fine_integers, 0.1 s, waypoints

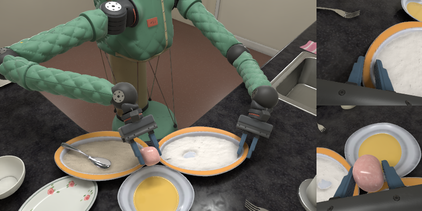R 732 -651 97, 73 -19 -66, -25 -97 0, 51. L 925 -384 39, 19 -75 -64, -97 -25 1, 23. Camera 1101 -1002 756, -52 55 -66, 73 69 0
73171,-65054,9689,27492,-3414,12434,5073,92548,-38433,3917,19391,-14878,9036,2267

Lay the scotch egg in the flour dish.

75588,-59651,9814,27556,-3267,12487,5001,92576,-38417,3890,19446,-14938,9095,2076
